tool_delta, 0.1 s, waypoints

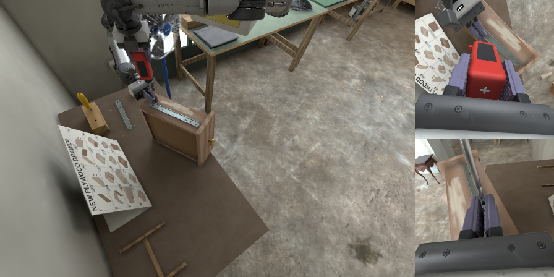R -202 611 571, 72 16 -68, -69 1 -72, 7. L -204 404 573, 4 99 14, 100 -5 3, 42. Base. Camera 1700, 4 85 53, 100 -5 0

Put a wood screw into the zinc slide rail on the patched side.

R500500499500500500513 L500500499500499501490 B500500500
